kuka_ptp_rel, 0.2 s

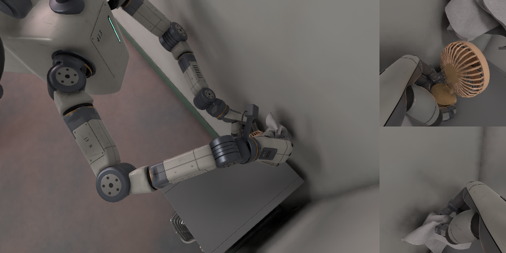R joints 59 52 -49 85 71 -47 58, 604 -196 201, 22 67 -71, 95 -31 -1, 0, tips 11 37 125, 16 54 126, 6 45 63, -11 43 56, -22 42 51. L joints 42 -2 -71 64 164 43 -52, 548 -165 15, 34 -69 -63, -92 -39 -7, 21, tips 17 -22 124, 15 -72 125, 6 -45 63, -10 -43 56, -22 -41 51. Torso joints 378. Camera 440 -467 855, -12 38 -92, 99 13 -7

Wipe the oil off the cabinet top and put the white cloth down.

R: PTP_REL {A1 -0.62, A2 0.01, A3 0.18, A4 -1.19, A5 0.94, A6 0.78, A7 -1.74}
L: GRIP(6.4)
